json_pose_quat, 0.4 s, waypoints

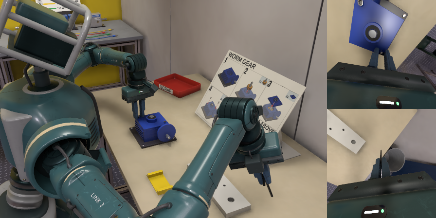R 453 -388 184, 44 0 -90, 74 -57 36, 4. L 345 199 78, 0 1 -100, -98 -21 0, 17. Base. Camera 29 -831 666, 33 82 -47, 92 -38 -2
{"right": {"position": [0.453, -0.388, 0.184], "rotation": [0.103, 0.862, 0.454, 0.199], "gripper": 0.004}, "left": {"position": [0.345, 0.199, 0.078], "rotation": [0.002, -0.776, 0.630, 0.003], "gripper": 0.017}, "base": [0.000, 0.000, 0.000]}

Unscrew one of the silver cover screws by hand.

{"right": {"gripper": 0.000}, "left": {"rotation": [-0.003, -0.389, 0.921, 0.003]}}
